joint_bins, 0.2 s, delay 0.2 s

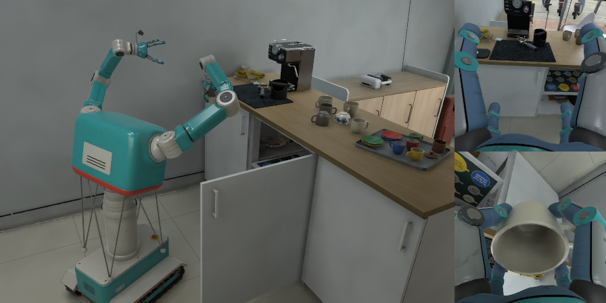R joints 127 58 -68 86 101 -97 -5, 553 -156 967, 36 9 -93, 38 89 24, 57, tips 0 -35 123, 35 0 123, 0 35 123, -36 0 123. L joints 110 66 -21 113 -111 82 5, 490 162 1173, 87 -48 -14, -22 -62 75, 126, tips 0 73 123, 73 0 123, 0 -73 123, -73 0 123. Torso joints 153. Base. Camera -1058 -1365 1618, 74 51 -43, 58 -81 3

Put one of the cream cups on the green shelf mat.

112 124 139 134 116 133 128 87 128 128 128 128 128 128 128 128 128 128 128 128 129 127 127 127 128 128 128 255 128 128 128 128 128 128 128 128 128 128 128 128 128 128 128 128
